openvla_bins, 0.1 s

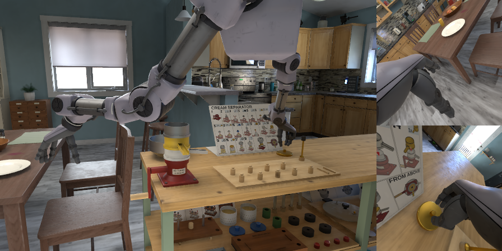R 540 103 1472, -1 98 18, 86 -9 50, 32, tips 15 24 124, 23 71 125, 5 70 125, -11 40 66, -27 38 59. L -444 120 924, 0 98 19, 97 5 -22, 96, tips 15 12 123, 26 -105 124, 5 -106 125, -16 -106 122, -40 -102 103. Base. Camera 1241, 0 -98 -19

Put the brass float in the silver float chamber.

128 128 128 128 128 128 84 128 128 128 128 128 128 128 128 128 128 128 128 128 128 128 128 128 128 128 128 128 255 128 128 128 128 128 128 128 128 128 128 128 128 128 128 128 128 128 128
